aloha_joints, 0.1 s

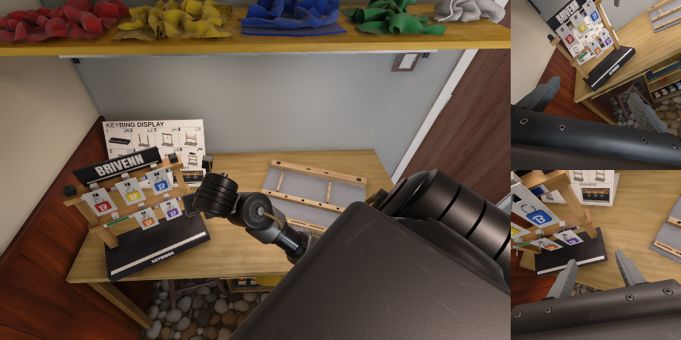R joints 10 14 -16 130 -13 -102 -129, 503 -248 276, 60 -14 -79, -32 -94 -8, 61. L joints -27 34 -24 139 -5 -26 150, 342 138 267, 75 -59 -30, -59 -40 -69, 110. Torso joints 927. Base. Head -45 46. Camera 107 -57 825, 49 -49 -72, -71 -71 0
[-0.476, 0.591, -0.417, 2.429, -0.090, -0.453, 2.623, 1.00, 0.176, 0.251, -0.280, 2.261, -0.221, -1.787, -2.253, 0.56, 0.927, 0.000, 0.000, 0.000, -0.786, 0.798]

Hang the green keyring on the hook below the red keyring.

[-0.477, 0.590, -0.417, 2.429, -0.090, -0.452, 2.622, 1.00, -0.030, 0.321, -0.164, 2.329, -0.148, -1.649, -2.303, 0.56, 0.928, 0.000, 0.000, 0.000, -0.788, 0.798]
